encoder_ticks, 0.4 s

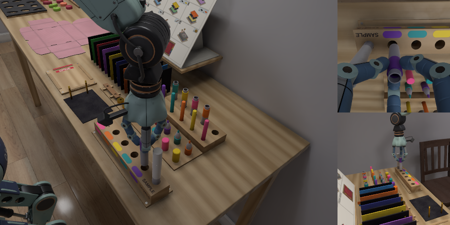R joints 39 22 106 8 45 -107, 350 -296 121, -1 0 -100, 45 89 0, 15, tips 0 -15 146, 15 8 146, -12 7 146. Torso joints 245. Base. Camera 149 -650 559, 45 62 -64, 83 -55 6
2493,2295,3257,2139,2565,825,15,0,-15,146,15,8,146,-12,7,146,245,0,0,2048

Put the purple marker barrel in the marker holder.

2492,2316,3243,2131,2568,831,0,0,-8,143,6,2,141,-6,4,143,245,0,0,2048
